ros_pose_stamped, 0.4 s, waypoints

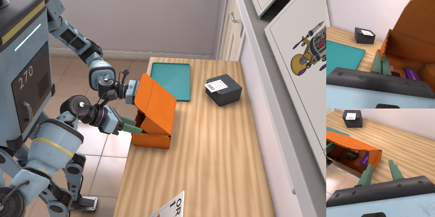R 457 -112 150, 75 30 -59, 52 -82 24, 46. L 499 139 86, 99 3 -9, 4 -100 6, 2. Base. Camera 613 -734 811, -7 74 -67, 99 10 0
right_pose: {position: {x: 0.4574, y: -0.1123, z: 0.1503}, orientation: {x: -0.841, y: -0.300, z: -0.450, w: 0.016}}
right_gripper: {position: 0.0455}
left_pose: {position: {x: 0.4986, y: 0.1391, z: 0.0861}, orientation: {x: 0.739, y: 0.035, z: 0.673, w: 0.010}}
left_gripper: {position: 0.0022}
base: {forward: 0.0000, left: 0.0000, turn_left: 0.000}

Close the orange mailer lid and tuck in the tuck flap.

right_pose: {position: {x: 0.4729, y: -0.1068, z: 0.2029}, orientation: {x: -0.831, y: -0.492, z: -0.257, w: 0.023}}
right_gripper: {position: 0.0555}
left_pose: {position: {x: 0.4985, y: 0.1393, z: 0.0860}, orientation: {x: 0.738, y: 0.035, z: 0.674, w: 0.011}}
left_gripper: {position: 0.0000}
base: {forward: -0.0001, left: 0.0000, turn_left: 0.000}
